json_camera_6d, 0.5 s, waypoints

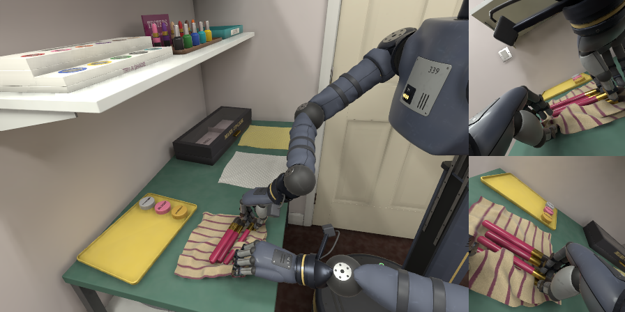R 50 195 727, -3 84 55, -85 -31 42, 10, tips 15 32 125, 21 57 126, 4 57 126, -12 58 121, -28 56 110. L 31 258 606, -52 51 69, 79 59 16, 19, tips 15 -29 124, 21 -63 126, 4 -63 125, -13 -63 121, -28 -69 110. Base. Camera 1021, -6 -86 -50
{"right": {"position": [0.050, 0.195, 0.727], "rotation": [-0.522, 0.452, -0.723, -0.852, -0.308, 0.422], "gripper": 0.010, "thumb": [0.015, 0.032, 0.125], "index": [0.021, 0.057, 0.126], "middle": [0.004, 0.057, 0.126], "ring": [-0.012, 0.058, 0.121], "little": [-0.028, 0.056, 0.110]}, "left": {"position": [0.031, 0.258, 0.606], "rotation": [0.318, -0.630, 0.709, 0.794, 0.585, 0.163], "gripper": 0.019, "thumb": [0.015, -0.029, 0.124], "index": [0.021, -0.063, 0.126], "middle": [0.004, -0.063, 0.125], "ring": [-0.013, -0.063, 0.121], "little": [-0.028, -0.069, 0.110]}, "base": [0.000, 0.000, 0.000]}

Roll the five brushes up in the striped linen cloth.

{"right": {"position": [0.050, 0.195, 0.727], "rotation": [-0.516, 0.457, -0.724, -0.856, -0.307, 0.416], "gripper": 0.000, "thumb": [0.017, 0.057, 0.115], "index": [0.020, 0.044, 0.121], "middle": [0.005, 0.051, 0.123], "ring": [-0.012, 0.051, 0.121], "little": [-0.028, 0.053, 0.109]}, "left": {"position": [0.037, 0.262, 0.606], "rotation": [0.318, -0.629, 0.709, 0.794, 0.586, 0.164], "gripper": 0.002, "thumb": [0.015, -0.037, 0.124], "index": [0.021, -0.052, 0.126], "middle": [0.004, -0.052, 0.126], "ring": [-0.013, -0.053, 0.122], "little": [-0.028, -0.059, 0.109]}, "base": [0.000, 0.000, 0.000]}
